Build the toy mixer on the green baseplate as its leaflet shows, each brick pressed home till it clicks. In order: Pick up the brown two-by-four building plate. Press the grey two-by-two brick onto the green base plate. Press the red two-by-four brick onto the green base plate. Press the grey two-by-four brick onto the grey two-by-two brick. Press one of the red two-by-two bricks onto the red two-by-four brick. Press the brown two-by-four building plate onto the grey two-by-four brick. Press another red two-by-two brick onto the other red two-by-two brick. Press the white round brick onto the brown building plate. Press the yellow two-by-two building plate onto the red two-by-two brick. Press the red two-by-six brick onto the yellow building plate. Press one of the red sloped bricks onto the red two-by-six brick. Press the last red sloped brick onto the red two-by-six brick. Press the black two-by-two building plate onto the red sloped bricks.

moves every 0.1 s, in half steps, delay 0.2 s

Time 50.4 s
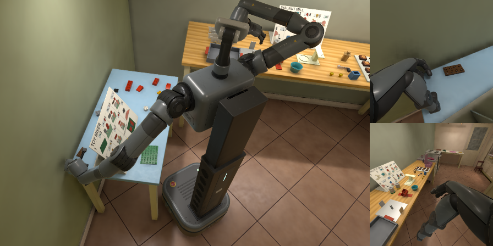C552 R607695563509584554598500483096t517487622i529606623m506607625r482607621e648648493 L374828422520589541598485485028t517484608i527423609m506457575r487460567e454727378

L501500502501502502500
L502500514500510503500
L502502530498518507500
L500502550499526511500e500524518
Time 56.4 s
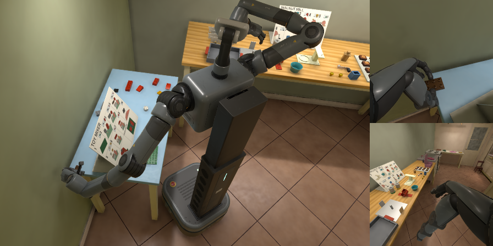C552 R607695563509584554598500483096t517487622i529606623m506607625r482607621e648648493 L375819407514578561599492487014t517476608i526434610m506456565r487459558e463731373

L508396494521506532500t501493497i499510495m500499499r500499499e553488464
L509394505517508533500t502492496i499511494e556490467
L511392517514508535500e555492472
L515392524509508536500e555494478
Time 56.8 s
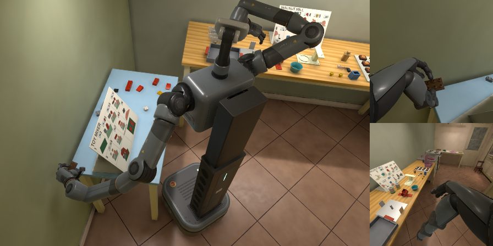C552 R607695563509584554598500483096t517487622i529606623m506607625r482607621e648648493 L376797402502568573598515484014t517476608i526435610m506455564r486458557e473729365

L517396533505510537500i499511495
L516398538502510537500
L516398544501510536500
L518400547498512535500
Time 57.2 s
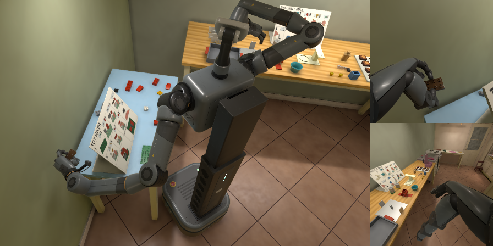C552 R607695563509584554598500483096t517487622i529606623m506607625r482607621e648648493 L379775408489563577589541479015t517476608i526435610m506455564r486458557e485727360

L519402551497512537500
L519404551495512538500
L519406554494512536500
L520406556493512535500
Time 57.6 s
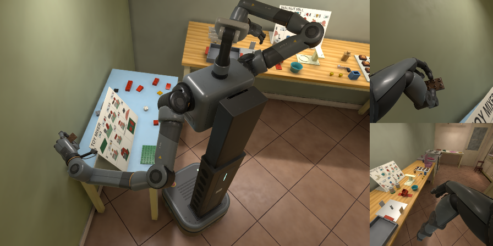C552 R607695563509584554598500483096t517487622i529606623m506607625r482607621e648648493 L382753418479561576573562471015t517476608i526435610m506455564r486458557e492726358

L522410557490510535500
L520416556490510535500t501495497i499508496
L517434546492508528500t501497498i500506497
L511454532494506518500e494504502
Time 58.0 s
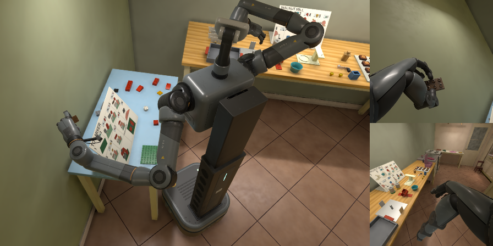C552 R607695563509584554598500483096t517487622i529606623m506607625r482607621e648648493 L387731431468559574549577460015t517476608i526435610m506455564r486458557e494725357

L504476515499504508500m500501500
L501492504
hold
L500502500500500500500
